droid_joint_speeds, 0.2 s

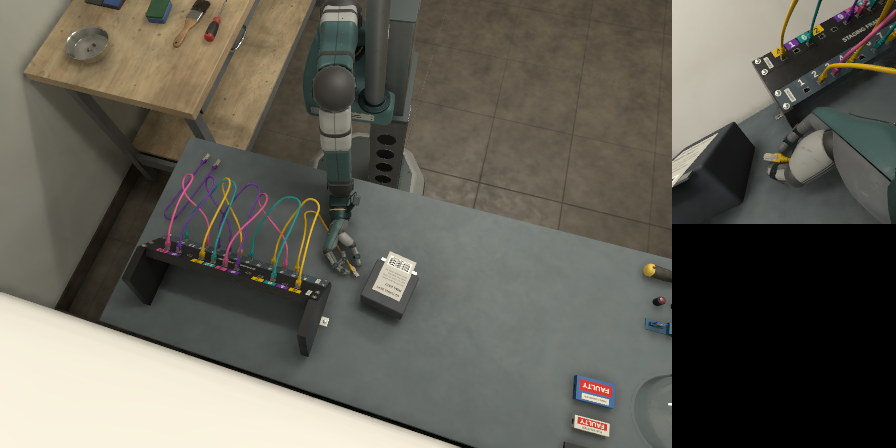R joints -99 65 112 -70 78, -70 590 852, -70 63 -35, 67 74 -2, 12, tips 15 28 124, 16 66 125, 6 43 74. Torso joints 672. Base. Camera -162 954 2090, 12 -36 -93, -98 -19 -5

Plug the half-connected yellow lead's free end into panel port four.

[-0.01, 0.03, -0.03, -0.01, 0.00, 0.87, 0.000, 0.000, 0.000, 0.000, 0.000, 0.000, 0.000, 0.000, 0.000, 0.000, 0.000, 0.000, 0.00]
